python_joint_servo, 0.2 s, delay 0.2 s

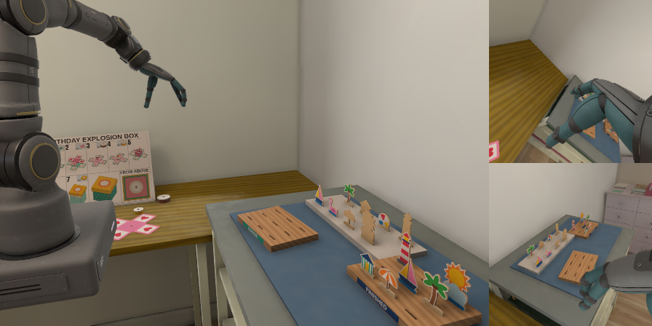R joints -63 3 1 97 -36 67 76, 319 340 281, 0 0 -100, 100 0 0, 81, tips 13 -10 103, 18 89 104, 3 90 105. Torso joints 533. Base. Camera 327 -697 396, 19 94 -28, 98 -21 -4
arm.servo_j([-1.107, 0.055, 0.023, 1.695, -0.636, 1.165, 1.321])
arm.gripper.move(0.081)
arm.move_thumb(0.013, -0.010, 0.103)
arm.move_index(0.018, 0.089, 0.104)
arm.move_middle(0.003, 0.090, 0.105)
torso.move(0.533)
base.move(0.000, 0.000, 0.000)

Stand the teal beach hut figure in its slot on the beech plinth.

arm.servo_j([-1.078, 0.020, 0.001, 1.734, -0.627, 1.132, 1.278])
arm.gripper.move(0.070)
arm.move_thumb(0.013, 0.001, 0.104)
arm.move_index(0.018, 0.078, 0.105)
arm.move_middle(0.003, 0.078, 0.105)
